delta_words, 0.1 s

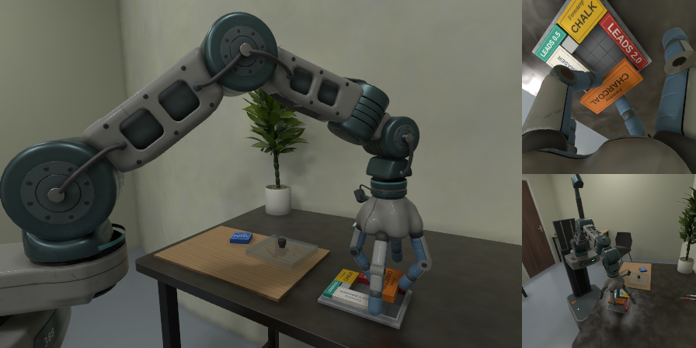R 229 292 532, 5 100 2, 84 -3 -55, 33, tips 0 -25 157, 98 0 156, 0 27 157, -97 0 156. Camera 355, 0 17 99, 100 2 0

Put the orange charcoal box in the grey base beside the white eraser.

R right 5 down 13 near 2 tipnear 1 cw 1 tipleft 3 close 15t500506497i500500500m500490496r500500500
